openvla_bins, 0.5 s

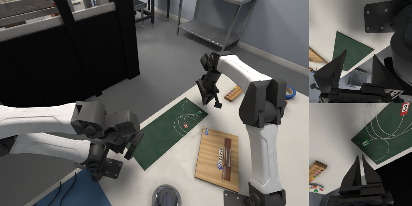R 257 2 765, -5 56 83, -98 14 -15, 10. L -119 186 579, 24 40 88, -84 -37 39, 75. Camera 642, 0 -65 -76

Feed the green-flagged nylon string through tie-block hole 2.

124 128 153 124 135 131 34 128 128 128 128 128 128 255
